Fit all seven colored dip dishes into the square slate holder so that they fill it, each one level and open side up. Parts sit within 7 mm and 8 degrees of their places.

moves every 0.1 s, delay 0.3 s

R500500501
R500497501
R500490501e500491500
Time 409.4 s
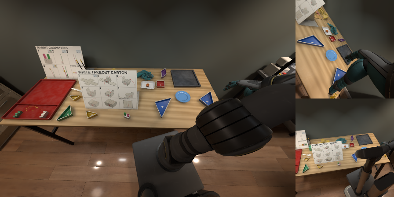C552 R601589323500600500472500596081t513490603i518589604m503590605e539545270

R500481501e500482500
R500474501e500476500
R500472501e500476501
R500474501e500476501
R499476501e500476500
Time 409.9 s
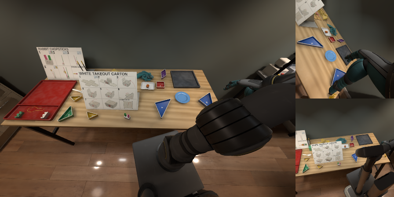C552 R601588323500600500472500596081t513490603i518589604m503590605e539546270

R499481501e500476499
R500489501e500482499
hold
hold
hold
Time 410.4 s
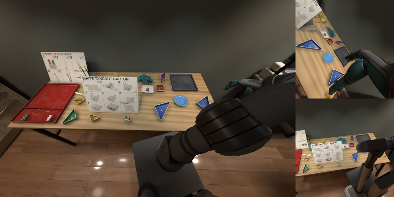C552 R601589323500600500472500596081t513490603i518589604m503590605e539546270

hold
hold
R491508507499500500500t500504501i500496501m500496500
R482517513498500499500t500510501i500490501m500490500
R471527520497500499500t500511501i500488501m500488500
R465533525497500499500t500513500i500488500m500488500
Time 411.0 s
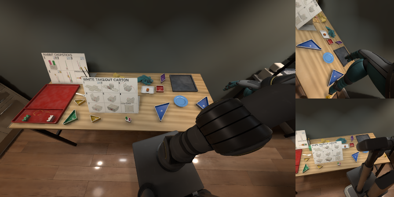C552 R600590324500600500472500596081t513490604i518588605m503589605e539546268

R462537528497499499500t500511500i500489500m500488500
R461538528497499499500t500511500i500489500m500488500
R461538527497500499500t500512500i500489500m500488500
R461538527497500499500t500506500i500498500m500499500
R461538528497500499500t501516497i500491498m500496499
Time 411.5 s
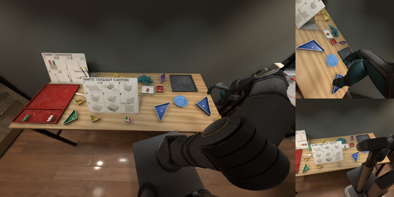C552 R585606335502600495472505596049t513508605i518569606m503570605e538546260

R461538528497499499500t500501500i500497500m500497500
R461538527497499499500t500503499i500495499m500497499
R462538527497500499500t501513497i500490498m500493499
R462538527497500499500t500501500i500499500m500499500
R462538528497500499500t500496501i500504501m500500501
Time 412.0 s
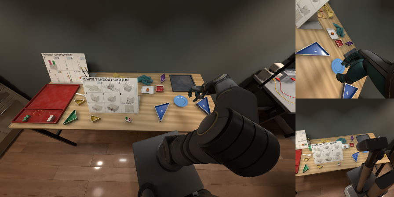C552 R566624347504599489471511595030t513519604i518560605m503563605e538546266

R461538527497500499500t499491502
R462538528497500499500
R462538528497499499500
R462538528497499499500
R462538527497500499500
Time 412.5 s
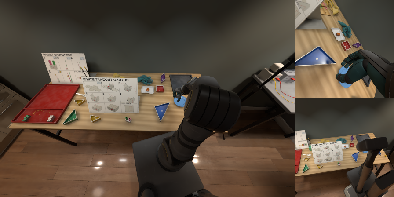C552 R548642359505598483472518594030t513518604i518561605m503561605e533546284

R463538526497500500500
R469534523498500500500
R476528518499500500500
R486517511
hold
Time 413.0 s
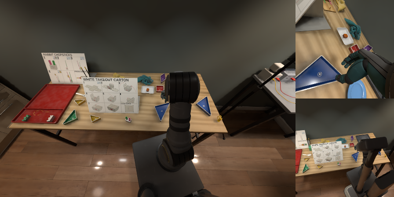C552 R531660371507597477471524593031t513518605i518561605m503561605e524554304

hold
hold
hold
hold
hold
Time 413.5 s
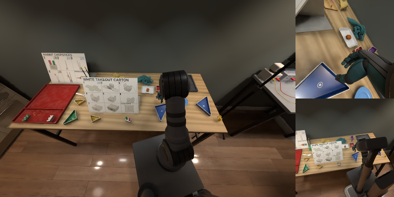C552 R527665374507597477472524593031t513518605i518561605m503561605e522557308

R501499501
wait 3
R500519499t500506500i500495500m500495500
R500536497
R500541497t500506500i500495500m500495500
R500531499t500505500i500495500m500494500
R500521500500500500500t500504500i500495500m500495500
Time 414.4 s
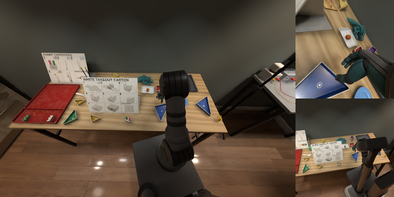C552 R527669374507597477471524593026t513520605i518559605m503559605e524559312

R500515500t500504500i500495500m500494500
R500508500t500505500i500495500m500494500
R500503500t500505500i500495500m500494500
Rt500505500i500494500m500494500
Rt500505500i500494500m500494500
